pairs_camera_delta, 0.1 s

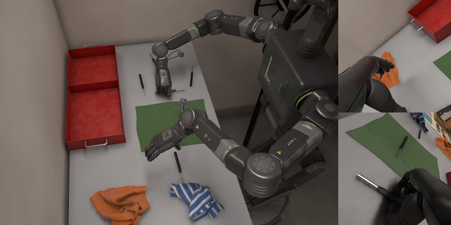R -11 -101 1650, 0 62 79, 17 77 -61, 12, tips 17 28 106, 17 66 108, 6 43 74, -10 40 66, -22 39 60. L -21 145 1247, 0 62 79, 98 -15 11, 96, tips 15 12 123, 21 -106 124, 4 -106 125, -13 -107 122, -28 -104 102. Base. Camera 1234, 0 -62 -79

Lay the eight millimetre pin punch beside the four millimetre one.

R: position x=+0 y=+0 z=+0 grip=-4 thumb thumb_x=+1 thumb_y=+5 thumb_z=+0 index index_x=+1 index_y=-5 index_z=+0 middle middle_x=+0 middle_y=+1 middle_z=-1 little little_x=+0 little_y=+0 little_z=+0 | L: position x=+0 y=+0 z=+0 | base forward=+0 left=+0 turn_left=+0.0
